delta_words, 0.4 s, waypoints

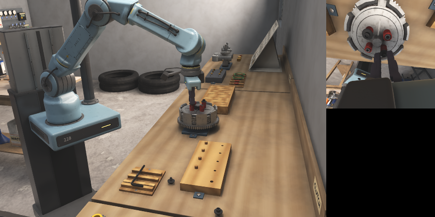R 83 346 1007, 0 100 0, 6 0 -100, 14. Base. Camera 460, -2 35 94, 100 5 0

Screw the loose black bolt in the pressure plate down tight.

R left 4 near 3 ccw 50 B500500500
